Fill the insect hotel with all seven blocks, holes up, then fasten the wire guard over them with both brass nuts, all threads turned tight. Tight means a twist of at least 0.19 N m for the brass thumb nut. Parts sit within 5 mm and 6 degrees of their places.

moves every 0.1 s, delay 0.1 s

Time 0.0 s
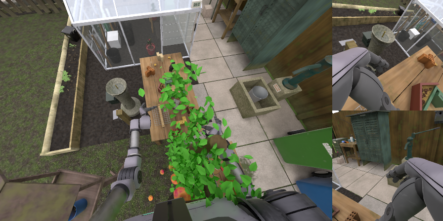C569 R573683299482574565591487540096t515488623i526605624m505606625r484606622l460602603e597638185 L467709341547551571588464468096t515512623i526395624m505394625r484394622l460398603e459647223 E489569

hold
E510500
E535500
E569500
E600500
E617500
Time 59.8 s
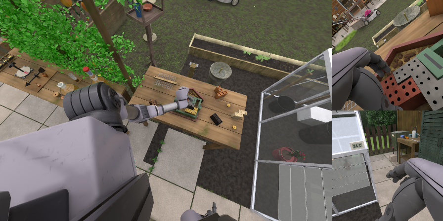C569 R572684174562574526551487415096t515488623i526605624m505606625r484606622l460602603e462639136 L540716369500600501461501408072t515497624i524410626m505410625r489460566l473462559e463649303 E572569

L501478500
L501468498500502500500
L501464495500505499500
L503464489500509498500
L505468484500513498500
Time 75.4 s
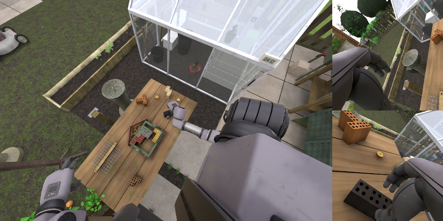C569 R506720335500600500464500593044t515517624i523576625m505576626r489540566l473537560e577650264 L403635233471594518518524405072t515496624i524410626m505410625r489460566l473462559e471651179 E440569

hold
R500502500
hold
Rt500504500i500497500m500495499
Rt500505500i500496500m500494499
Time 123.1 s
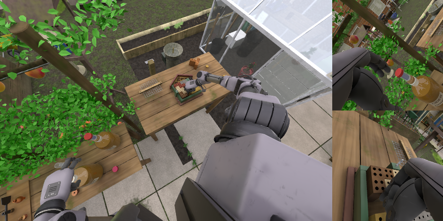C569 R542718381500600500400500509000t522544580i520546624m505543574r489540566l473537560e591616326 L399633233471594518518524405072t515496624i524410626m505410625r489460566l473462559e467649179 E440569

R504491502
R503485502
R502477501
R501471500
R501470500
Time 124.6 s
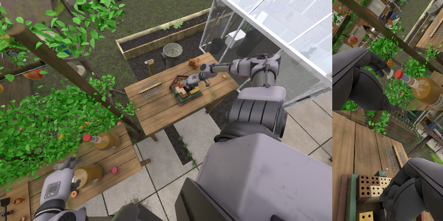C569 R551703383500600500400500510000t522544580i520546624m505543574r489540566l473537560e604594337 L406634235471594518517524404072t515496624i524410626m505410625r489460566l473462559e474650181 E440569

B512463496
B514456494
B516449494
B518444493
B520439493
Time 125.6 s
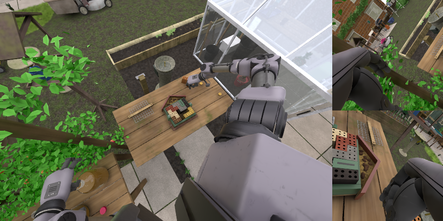C569 R555700387500600500401500511000t522544580i520546624m505543574r489540566l473537560e607591341 L408631241471594519517524404072t515496624i524410626m505410625r489460566l473462559e475647185 E440569

R500500499 B521435493
B521437492
B519442493
B517447493
B515452494
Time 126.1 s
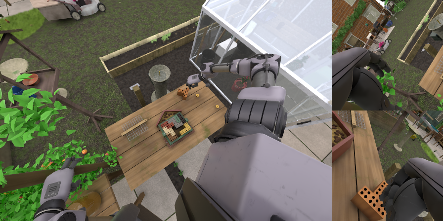C569 R553702384499600500401500510000t522544580i520546624m505543574r489540566l473537560e605593338 L406633237471594519517524404072t515496624i524410626m505410625r489460566l473462559e474649182 E440569

B513459495
B511466496
B509475497
B506484498
B503492499
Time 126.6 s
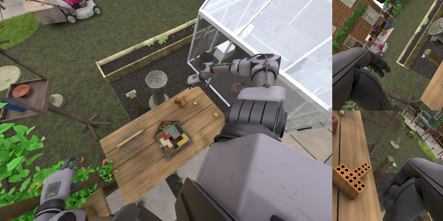C568 R550703382500600500400500509000t522544580i520546624m505543574r489540566l473537560e602595335 L405635233471594518518524405072t515496624i524410626m505410625r489460566l473462559e473651178 E440569

hold
hold
hold
hold
hold
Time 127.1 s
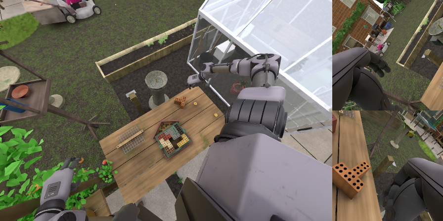C569 R551699379500600500401500510000t522544580i520546624m505543574r489540566l473537560e603591334 L405631232471594519517524404072t515496624i524410626m505410625r489460566l473462559e473647178 E440569

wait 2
Rt499501504i501506502m500500501
Rt498497522i502523505m500502515
Rt496477540i504543504m500516536
Rt495453538i505551499m500547546
Rt496451521i504536497m500558533
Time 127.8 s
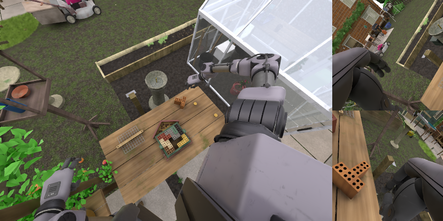C569 R551699379500600500401500510015t518533613i523576630m505551602r489540566l473537560e603591334 L405631232471594519517524404072t515496624i524410626m505410625r489460566l473462559e473647178 E440569

Rt498466503i502521495m500541514
Rt499484497m500522501
hold
hold
Rt500499500
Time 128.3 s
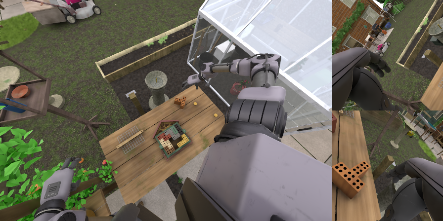C569 R551699379500600500401500510096t515488623i526606624m505606625r489540566l473537560e603591334 L405631232471594519517524404072t515496624i524410626m505410625r489460566l473462559e473647177 E440569

R499500499501498500500t500509502i499493501m500496500
R497500496503493500500t500513502i499489501m500493500
R494500493506489500500t500515501i499488501m500490500
R492500491508486500500t500511500i499489500m500490500
R491501491508484500500t500509500i499490500m500489500
R491501491508483500500t500509500i499490500m500489500
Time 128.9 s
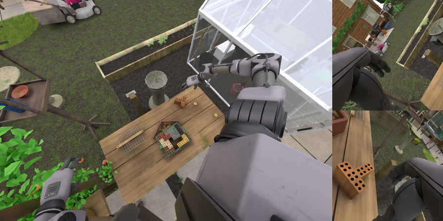C569 R549699377499600508400500496075t515504625i525591625m505596625r489540566l473537560e604590334 L405631232471594519517524404072t515496624i524410626m505410625r489460566l473462559e473647178 E440569

R491500490509483499500t500510500i499490500m500489500
R491500490509483498500t500504500i500495500m500489500
R491500490509483498500t500503500i500495500m500495500
R491501490509483497500t500502500m500495500
R491501490508484496500t500503500i500497500
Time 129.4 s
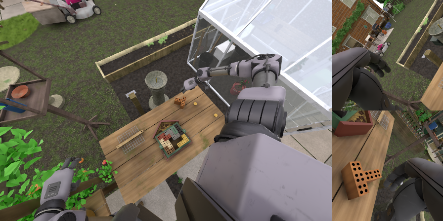C569 R544700372496597525408506462050t515514625i523578625m505579625r489540566l473537560e605591333 L405631232471594519517524404072t515496624i524410626m505410625r489460566l473462559e473647178 E440569

R491502490506484496500
R491503491503483496500t501511498i499494499m500494498r500500498l500500498
R491503493498483495500t500501500i500499500m500499500r500500499l500501500
R490503493495484494500i500501500m500501500r500500501
R491504493493484494500r500500501l500500501
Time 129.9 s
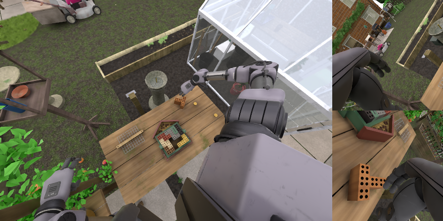C569 R539701368496596528424515437039t516520624i523574625m505574625r489540565l473538559e603601328 L405631232471594519517524404072t515496624i524410626m505410625r489460566l473462559e473647178 E440569

R491505493492483495500
R491505494492483496500
R491504493492483496500
R491505493491483496500
R491506493492484496500
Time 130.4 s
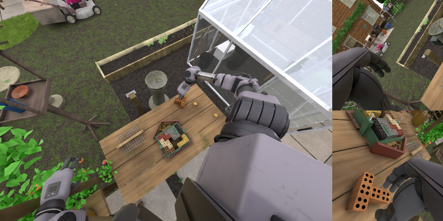C569 R534703364497599515446511417044t515517625i523576625m505576625r489540566l473537560e593615325 L405631232471594518517524404072t515496624i524410626m505410625r489460566l473462559e473647178 E440569

R491507493492484497500
R493510494493486497500
R494512496495490498500
R496511498497495499500
R499506499499498499500
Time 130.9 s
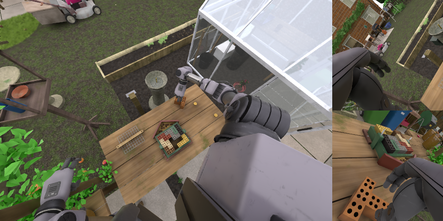C569 R530708360499600500471500404044t515517625i523576625m505576625r489540566l473537560e573628323 L405631232471594518517524404072t515496624i524410626m505410625r489460566l473462559e473647178 E440569

hold
hold
hold
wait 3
R500500499
hold
